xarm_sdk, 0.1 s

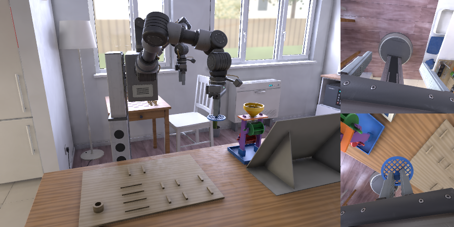R 340 -627 1075, -1 0 -100, -52 -85 1, 14. L 313 45 1087, 0 0 -100, 0 -100 0, 110. Base. Camera 28 -1570 1384, 12 95 -30, 99 -13 -2
right.set_servo_cartesian([339.9, -627.4, 1075.0, 179.5, 0.5, -31.3])
right.set_gripper_position(110)
left.set_servo_cartesian([313.2, 45.1, 1087.4, -180.0, -0.1, 0.1])
left.set_gripper_position(850)
base.move(0.0, 0.0, 0.0)

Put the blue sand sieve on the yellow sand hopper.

right.set_servo_cartesian([386.9, -616.7, 1106.1, 180.0, 0.1, -27.4])
right.set_gripper_position(0)
left.set_servo_cartesian([313.0, 45.4, 1087.4, -180.0, 0.0, 0.1])
base.move(0.0, 0.2, 0.0)
